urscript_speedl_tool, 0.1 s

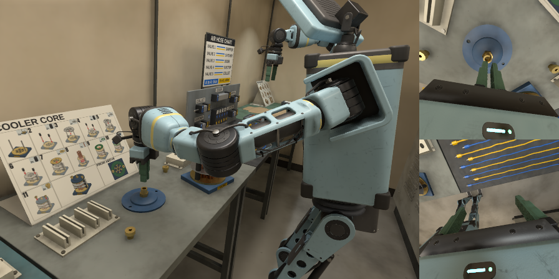R 329 87 1330, 0 100 0, 46 0 89, 110. L -183 405 742, 2 100 2, 17 -2 98, 8. Base. Camera 493, 3 32 95, 100 -9 0

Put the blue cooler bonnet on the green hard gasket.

speedl(in_tool([0.000, 0.000, 0.000, 0.00, 0.00, 0.00]), a=5) # right
rq_move(0) # right
speedl(in_tool([0.002, -0.007, 0.042, 0.05, 0.00, 0.00]), a=5) # left
rq_move(234) # left
set_base([0.000, 0.000, 0.00])
